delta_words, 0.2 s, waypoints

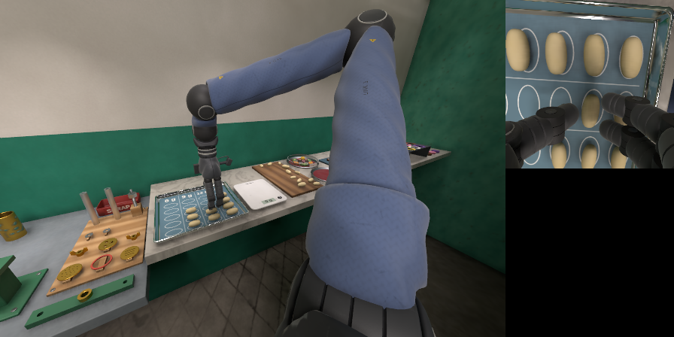R -150 352 536, 0 100 0, 46 0 -89, 21, tips 0 -23 177, 15 21 178, -15 21 179. Base. Head -56 22. Camera 407, 0 38 92, 100 0 0

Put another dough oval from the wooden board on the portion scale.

R right 39 up 19 away 28 tipaway 0 open 1t500500500i500501500m500500500 B500500500
